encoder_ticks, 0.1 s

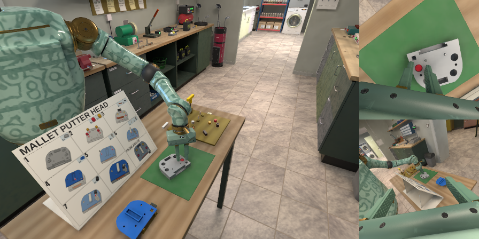R joints 3 59 27 120 -77 92 -64, 347 -283 432, 23 94 -26, 95 -28 -14, 110. L joints 32 48 -39 81 -147 84 -36, 483 378 30, 19 -11 -98, -47 -88 0, 24. Torso joints 447. Base. Camera 939 -11 622, -64 53 -56, 65 76 -1
2087,2715,2360,3411,1174,3099,1318,110,2408,2593,1610,2966,378,3001,1639,24,447,0,0,2048

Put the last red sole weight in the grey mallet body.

2087,2715,2361,3411,1174,3099,1318,110,2411,2603,1610,2982,380,3012,1643,24,447,0,0,2048
